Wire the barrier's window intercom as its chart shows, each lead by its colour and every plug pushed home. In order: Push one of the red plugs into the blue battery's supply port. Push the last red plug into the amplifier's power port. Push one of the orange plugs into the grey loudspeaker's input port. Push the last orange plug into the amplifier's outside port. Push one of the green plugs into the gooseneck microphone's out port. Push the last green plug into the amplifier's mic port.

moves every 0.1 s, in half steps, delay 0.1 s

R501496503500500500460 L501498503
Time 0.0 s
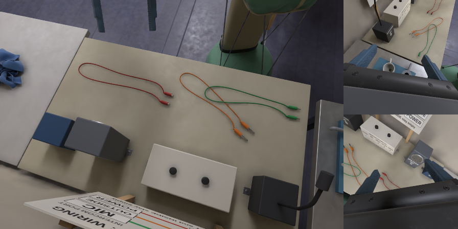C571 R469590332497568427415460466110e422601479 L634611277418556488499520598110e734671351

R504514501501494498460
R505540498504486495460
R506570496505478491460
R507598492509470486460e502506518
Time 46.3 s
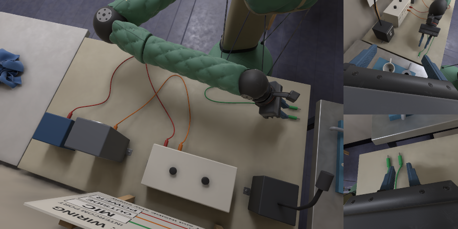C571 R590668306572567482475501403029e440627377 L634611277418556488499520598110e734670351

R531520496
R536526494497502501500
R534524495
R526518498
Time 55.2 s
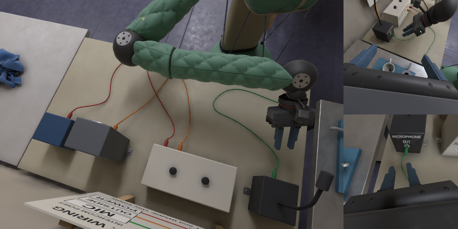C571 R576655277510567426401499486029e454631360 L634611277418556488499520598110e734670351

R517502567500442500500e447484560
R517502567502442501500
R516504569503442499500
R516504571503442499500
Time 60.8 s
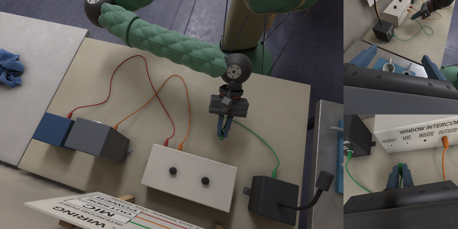C571 R528661284485567428402501521011e431625393 L634611277418556488499520598110e734670351

R473522463502512501500
R487518470
R494512481
R499506491
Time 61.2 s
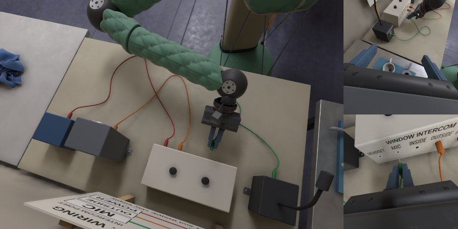C571 R522666276479568430404500529011e433627390 L634611277418556488499520598110e734670351

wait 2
R501496503
hold
R501496496
R500498489
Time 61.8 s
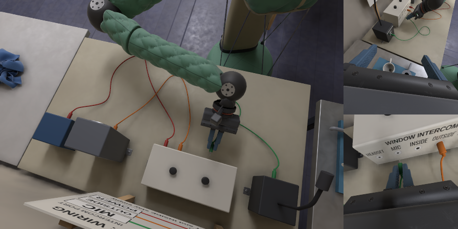C571 R522667275479568430404500529011e433628390 L634611277418556488499520598110e734670351

R498498487497502501500
R500496489
R499496491500500500500
R499496491
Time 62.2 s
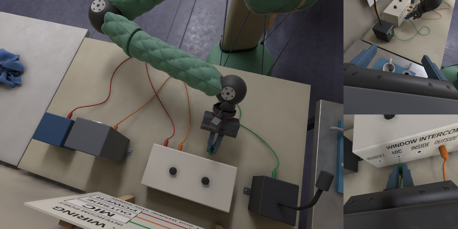C571 R522667272478567429404500529011e434629388 L634611277418556488499520598110e734670351

R499496491
R499496491
R496496492497500501500
R497496490
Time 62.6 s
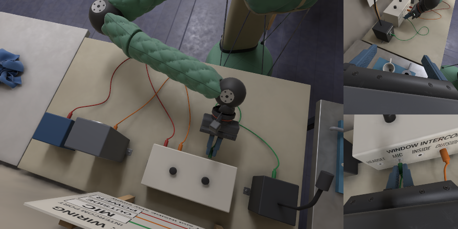C571 R521667270478567429404500529011e434629388 L634611277418556488499520598110e734670351

R497496490
R498496489
R498496489
R496496486
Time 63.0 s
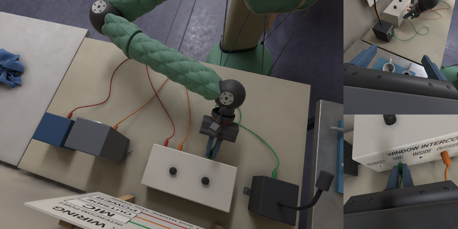C571 R521667269478568430404500529011e435629387 L634611277418556488499520598110e734670351

R495496483
R495498483
hold
hold
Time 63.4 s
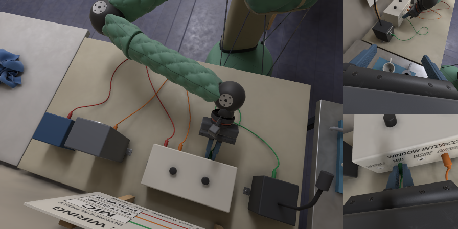C571 R520667268478568430404500529011e435629387 L634611277418556488499520598110e734670351

hold
R499498497
R501498504
R502498505
R502496505500500500500
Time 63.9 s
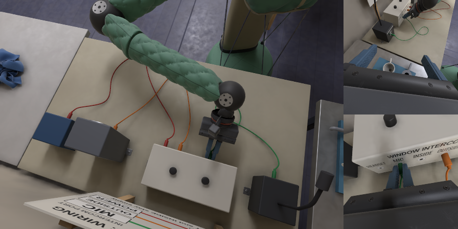C571 R520667268478567429404500529011e435629387 L634611277418556488499520598110e734670351

hold
hold
hold
R502496505500500500518
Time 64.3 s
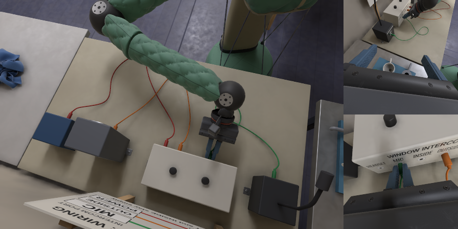C571 R520667268478567429404500529011e435629387 L634611277418556488499520598110e734670351

hold
R501496503
hold
hold
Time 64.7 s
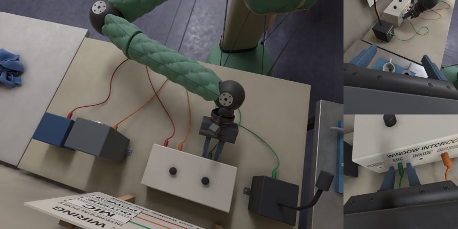C571 R520667268478567429404500529029e435629387 L634611277418556488499520598110e734670351

hold
R505480517
R510458531
R514436545
R516420557
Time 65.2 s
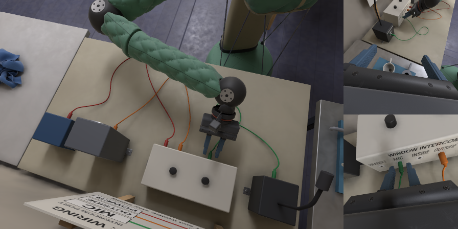C571 R521662272478567429404500529029e434627389 L634611277418556488499520598110e734670351

R519410560
R520410558500500500540e498472499
R516420550500500500540
R512432540502500501540
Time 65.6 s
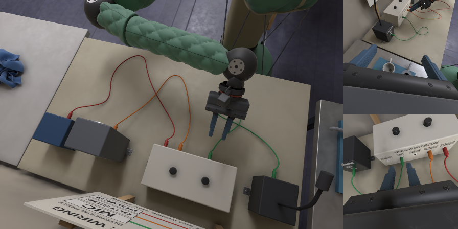C571 R525644284479567429404500529029e432621391 L634611277418556488499520598110e734670352

R509452529502500501540
R508464520500500500528
R504480512
hold
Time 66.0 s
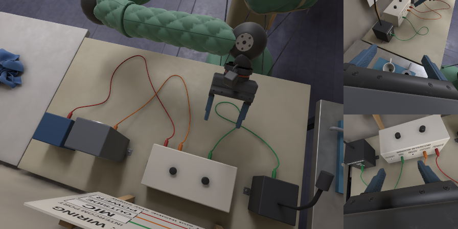C571 R526635289479567429404500529080e432619391 L634611277418556488499520598110e734670352

hold
hold
hold
R503496503
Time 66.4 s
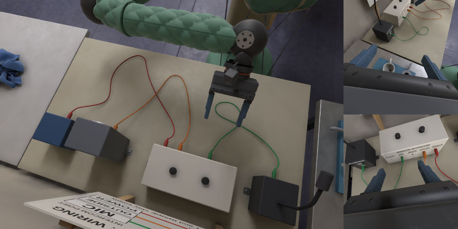C571 R526634289478567429404500529080e432619391 L634611277418556488499520598110e734670352

hold
hold
hold
hold
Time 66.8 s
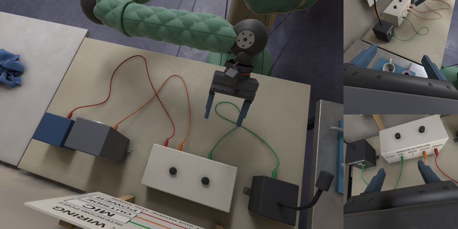C571 R527634289478567429404500529080e432619391 L634611277418556488499520598110e734670352

done
